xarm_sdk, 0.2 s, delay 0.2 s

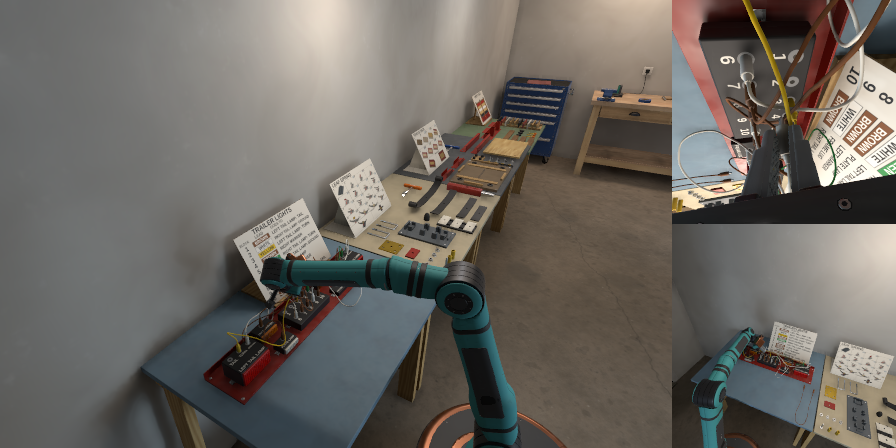R 712 -392 945, -15 -55 -82, 94 -33 5, 11. Base. Camera 584 722 1859, -2 -87 -49, -100 4 -1
arm.set_servo_cartesian([712.3, -392.1, 944.7, 176.7, 34.8, 68.7])
arm.set_gripper_position(84)
base.move(0.0, 0.0, 0.0)

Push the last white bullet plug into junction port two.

arm.set_servo_cartesian([733.0, -401.3, 892.3, 179.6, 46.1, 70.6])
arm.set_gripper_position(1)
